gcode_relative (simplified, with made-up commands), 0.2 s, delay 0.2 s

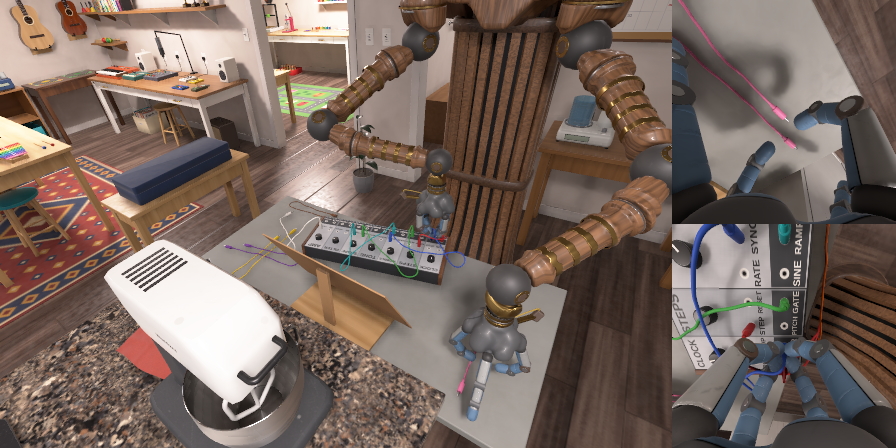R 384 -24 84, 0 0 -100, -85 53 0, 4, tips 0 -12 178, 12 2 178, -1 12 178, -11 1 178. L 774 282 59, 0 0 -100, -10 99 0, 44, tips 0 32 163, 146 0 158, 0 -32 163, -146 0 157. Base. Camera 1343 325 879, -62 -51 -59, -58 81 -9

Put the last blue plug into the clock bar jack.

T1 G91 G1 X-0.1 Y0.1 Z-1.0 A0.0 B0.0 C0.0 S29.1
T1 M100 (thumb) 0.0 -38.4 15.9
T1 M100 (index) 48.2 0.7 26.0
T1 M100 (middle) 0.1 49.0 25.8
T1 M100 (ring) -49.1 -0.2 24.8
T2 G91 G1 X0.0 Y0.0 Z0.0 A0.0 B0.0 C0.0 S43.6
